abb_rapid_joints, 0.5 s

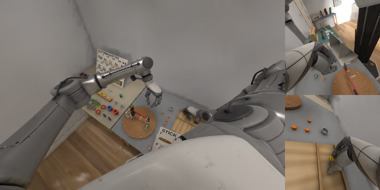R joints 30 86 -115 96 -66 -36 166, 300 -528 8, 0 0 -100, 100 -4 0, 9, tips 17 32 122, 18 69 123, 7 47 80, -11 43 72. L joints 77 1 -66 81 111 -87 -48, 389 -209 282, -18 26 -95, 83 56 -1, 10, tips 16 -37 134, 25 -64 135, 7 -64 135, -11 -65 131. Torso joints 866. Base. Head -24 52. Camera 123 -35 777, 56 -25 -79, -41 -91 0
T_ROB_R: MoveAbsJ [30.5,85.9,-115.2,95.8,-65.7,-35.7,166.3], vmax, fine, tool0;
T_ROB_R: g_MoveTo 9.4;
T_ROB_R: Set_thumb [16.7,32.3,122.0];
T_ROB_R: Set_index [18.3,69.0,123.4];
T_ROB_R: Set_middle [6.6,46.7,80.3];
T_ROB_R: Set_ring [-10.8,43.3,71.8];
T_ROB_L: MoveAbsJ [76.8,0.8,-66.3,80.9,111.2,-87.2,-47.7], vmax, fine, tool0;
T_ROB_L: g_MoveTo 10.4;
T_ROB_L: Set_thumb [16.3,-37.2,134.3];
T_ROB_L: Set_index [24.7,-63.5,135.0];
T_ROB_L: Set_middle [6.7,-64.1,135.3];
T_ROB_L: Set_ring [-11.2,-64.8,131.4];
Set_torso [865.6];
Set_base [0.0,0.0,0.0];
Set_head [-24.1,52.0];

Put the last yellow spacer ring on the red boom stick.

T_ROB_R: g_MoveTo 0.0;
T_ROB_R: Set_thumb [17.4,37.6,122.1];
T_ROB_R: Set_index [18.5,64.2,123.6];
T_ROB_R: Set_middle [6.5,47.0,79.5];
T_ROB_R: Set_ring [-10.8,43.3,71.9];
T_ROB_L: g_MoveTo 10.5;
T_ROB_L: Set_thumb [16.7,-37.1,134.3];
T_ROB_L: Set_index [24.7,-63.6,135.0];
T_ROB_L: Set_middle [6.9,-64.2,135.0];
T_ROB_L: Set_ring [-11.2,-65.2,131.4];
